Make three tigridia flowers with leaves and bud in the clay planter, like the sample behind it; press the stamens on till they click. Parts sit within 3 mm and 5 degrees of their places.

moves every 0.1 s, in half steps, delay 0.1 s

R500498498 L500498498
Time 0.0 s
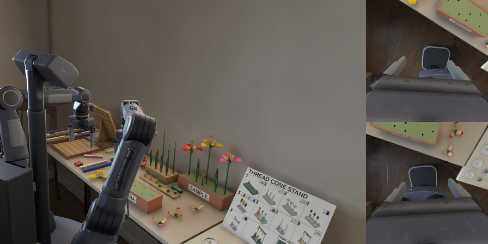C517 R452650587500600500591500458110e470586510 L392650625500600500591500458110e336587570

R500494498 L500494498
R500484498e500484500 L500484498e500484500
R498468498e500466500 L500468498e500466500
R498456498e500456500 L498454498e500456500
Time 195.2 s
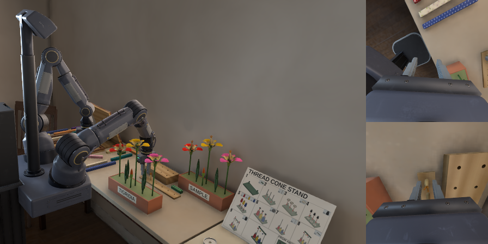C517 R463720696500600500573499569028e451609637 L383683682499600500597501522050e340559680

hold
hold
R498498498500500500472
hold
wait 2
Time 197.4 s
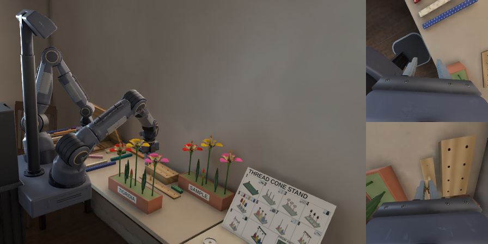C517 R467698688501600501579499561011e450593626 L383683682499600500597501522050e340559680

R523414444500516500500
R523416442500516500500
R525416435500518498500
R525420431500518498500
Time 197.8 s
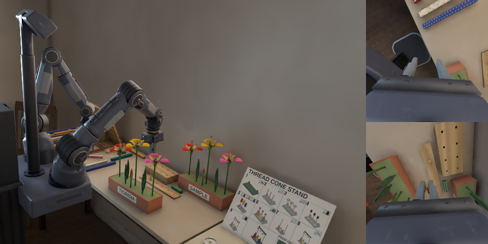C517 R472679676501600501586498551011e447581612 L383683682499600500597501522050e340559680

R522424428498516500500
R520430424498516500500
R518436420500516500500
R518438414500516500500
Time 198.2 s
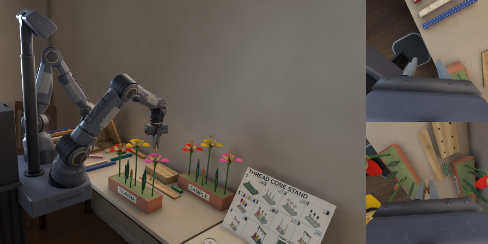C517 R478662660502600501592498539011e442571597 L383683682499600500597501522050e340559680

R514444410500516498500
R506452404500514498500
R496468402
R490482400
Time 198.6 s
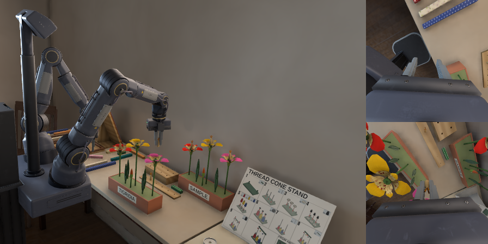C517 R481650641503600501596496529011e434565581 L383683682499600500597501522050e340559680

R486496410
R486506428
R491512450
R497510468
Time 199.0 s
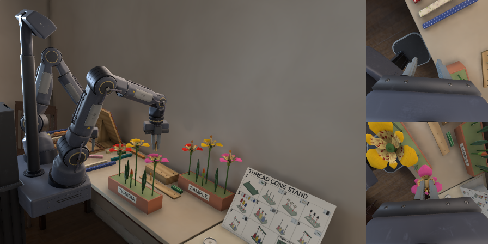C517 R479649622503600501596496528011e425561570 L383683682499600500597501522050e340559680

R500504486
hold
hold
hold
hold
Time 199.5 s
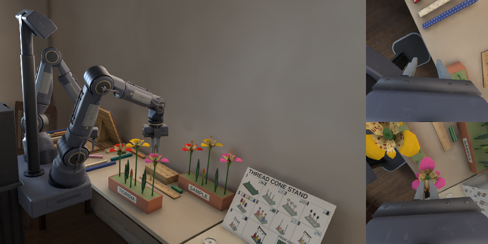C517 R478651618503600501596497528011e423561568 L383683682499600500597501522050e340559680

R498498498
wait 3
R500508500
R504516502
R504516500
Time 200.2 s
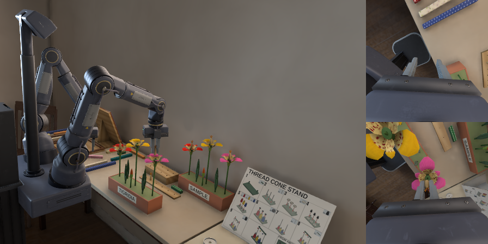C517 R479652618503600501596497528011e424561568 L383683682499600500597501522050e340559680

R504512500
R500510500
R498508500
R498508498
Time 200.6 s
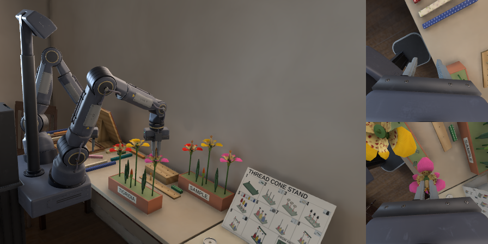C517 R480655618503600501596497528011e426562570 L383683682499600500597501522050e340559680

R498506498
R498504500
R498504500
hold
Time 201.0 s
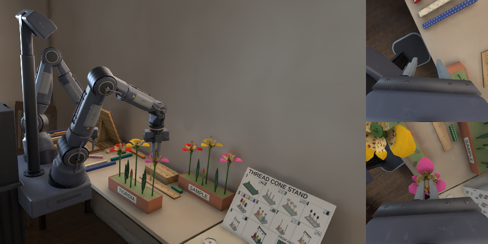C517 R480657618503600501596496528011e426562570 L383683682499600500597501522050e340559680

hold
hold
R492498498
R486500498500502502500
R488506498
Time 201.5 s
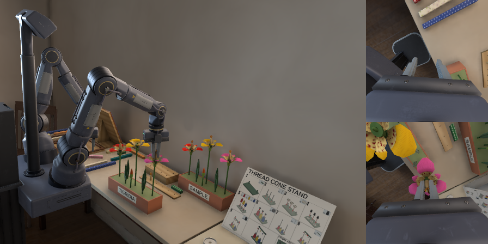C517 R479657618503600501596497527011e426562570 L383683682499600500597501522050e340559680

R496512500
R498516500
R498522498500500500500
hold
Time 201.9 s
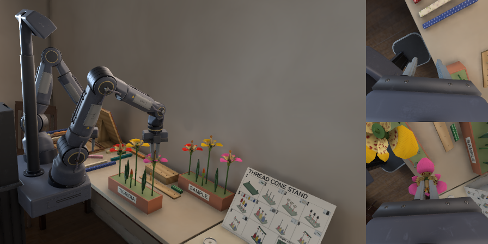C517 R478658618503600501596497527011e426562570 L383683682500600500597500522050e340559680

R498520496
R498512498
R498504498
R498496498
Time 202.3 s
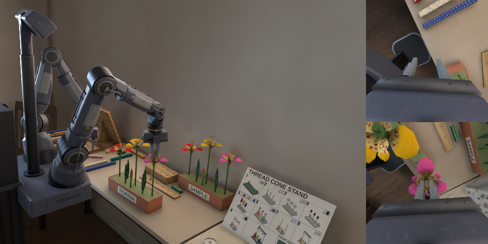C517 R478658618503600501596497527011e426562570 L383684682499600500597501522050e340560680

R498490498
R498488498
hold
hold
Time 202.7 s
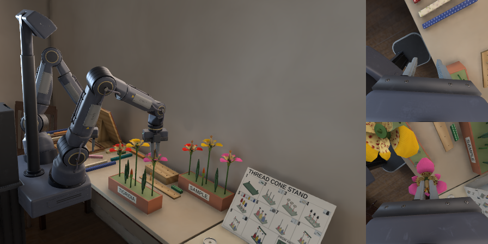C517 R478656618503600501596497527011e426562569 L383683682499600500597501522050e340560680

hold
hold
R498502500502500494509
R500504502502500488500
hold
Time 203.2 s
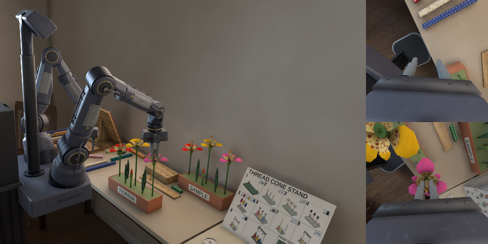C517 R478657618505600502596495527011e425562569 L383683682499600500597501522050e340559680

R502500500
R502500500502500496500
R500502500502500496510
R498500500502500498509
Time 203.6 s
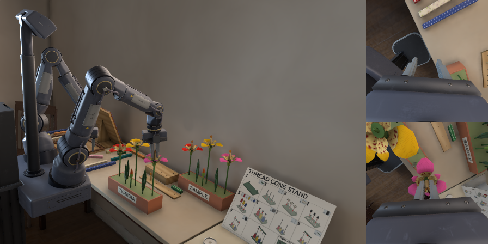C517 R479657618507600502596492527019e425561569 L383683682499600500597501522050e340559680

hold
hold
hold
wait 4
R496480498
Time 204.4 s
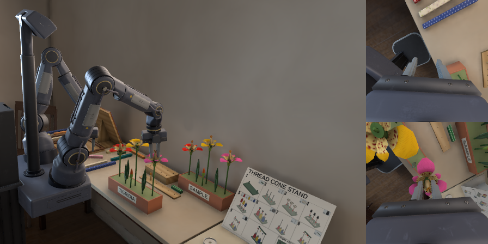C517 R479657618508600503596492527021e424561569 L383683682499600500597501522050e340559680

R496462498
R494452498
R494452502
R496452518
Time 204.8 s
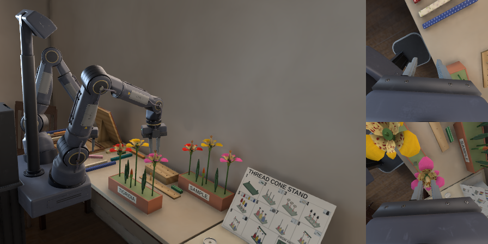C517 R478649618508600503596492527021e421561567 L383683682499600500597501522050e340559680

R499456540498504500507
R503470568498510500500
R506482590500514502500
R508504596500516502500
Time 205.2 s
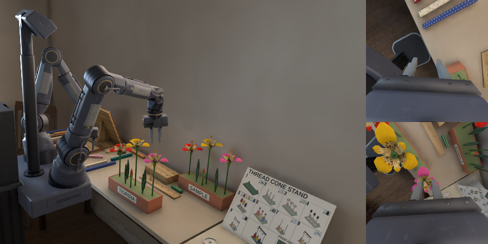C517 R479642629508600502597492522028e424561570 L383683682499600500597501522050e340559680

R508526594500516502500
R508546590500516502500
R506560582500516502500
R504570574500516502500
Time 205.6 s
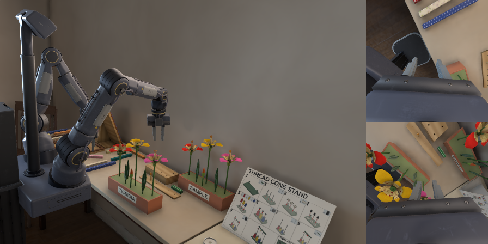C517 R481649649505600500599495510028e435565585 L383683682499600500597501522050e340559680

R501576570500516502500
R497580564502516500500
R491582560502516500500
R487584554500516502500
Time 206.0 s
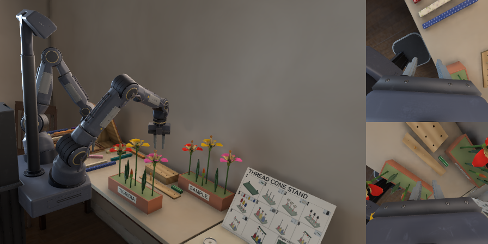C517 R481668666504600499600496496028e445575605 L383683682499600500597501522050e340559680

R483586550500516502500
R479588546502516502500
R477586543502516502500
R475590543502516502500
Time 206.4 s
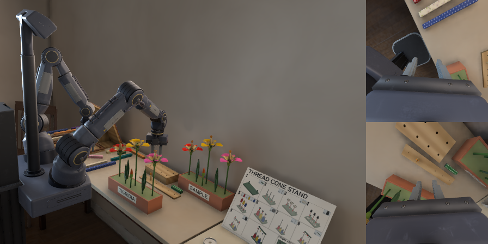C517 R477688677502600499599498484028e448586618 L383683682499600500597501522050e340559680

R475586541502516502500
R477574533500514502500
R483560526500512500500
R486544520502508500500
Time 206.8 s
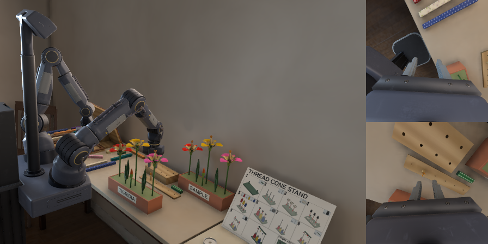C517 R472705685500600499596499473028e449596630 L383683682499600500597501522050e340559680

R490526512502504500500
R494512504
hold
hold
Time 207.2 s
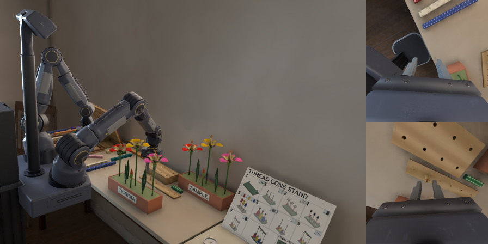C517 R471709687500600499596500472028e449599632 L383683682499600500597501522050e340559680

hold
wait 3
R500514498
R500530498
R502544498
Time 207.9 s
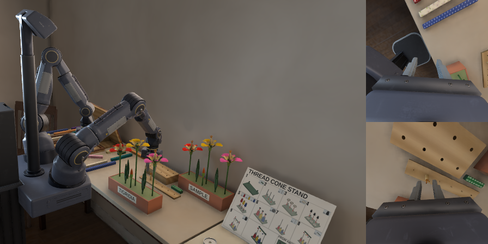C517 R471712686500600499596500472028e450601633 L383683682499600500597501522050e340559680

R500546498502502500500
R500540498
R500526498
hold
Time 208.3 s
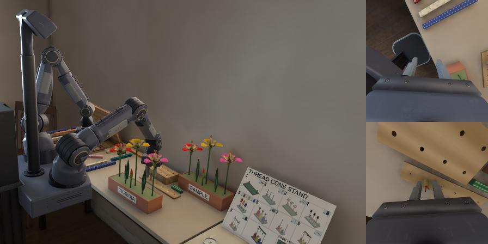C517 R472720686500600500596500471028e451605634 L383683682499600500597501522050e340559680

R498502500
R498498500500500500472
hold
hold
